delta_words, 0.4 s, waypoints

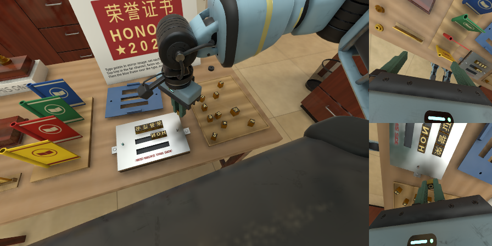R -15 352 264, 0 100 1, -74 0 67, 15. L -437 190 104, 0 100 0, 85 0 53, 110. Base. Head -20 58. Camera 423, 0 85 53, 100 0 0

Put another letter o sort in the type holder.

R left 82 near 60 cw 25 tipleft 1 close 5 L right 1 down 1 away 1 cw 1 B500500500 E500500
